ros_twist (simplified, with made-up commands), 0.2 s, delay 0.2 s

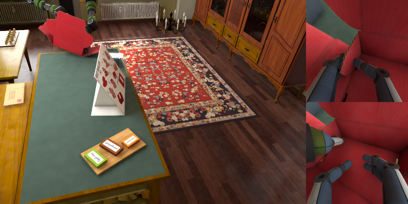R 451 14 89, 70 -5 -72, 13 -97 19, 25, tips 0 -21 143, 12 21 145, -12 22 145. L 560 103 32, 70 -13 -70, -12 -99 6, 0, tips 0 -2 139, 12 -12 148, -12 -13 149. Base. Camera 2434 101 942, -75 25 -61, 27 96 6

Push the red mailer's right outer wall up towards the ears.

right_twist: {linear: {x: 0.061, y: -0.057, z: -0.077}, angular: {x: 0.08, y: 0.09, z: -0.20}}
right_gripper: {position: 0.036}
right_thumb: {thumb_x: 0.000, thumb_y: 0.000, thumb_z: 0.000}
right_index: {index_x: 0.000, index_y: 0.000, index_z: 0.000}
right_middle: {middle_x: 0.000, middle_y: 0.000, middle_z: 0.000}
left_twist: {linear: {x: 0.000, y: 0.000, z: 0.000}, angular: {x: 0.00, y: 0.00, z: 0.00}}
left_gripper: {position: 0.000}
left_thumb: {thumb_x: 0.000, thumb_y: 0.000, thumb_z: 0.000}
left_index: {index_x: 0.000, index_y: 0.000, index_z: 0.000}
left_middle: {middle_x: 0.000, middle_y: 0.000, middle_z: 0.000}
cmd_vel: {linear: {x: 0.000, y: 0.000}, angular: {z: 0.00}}
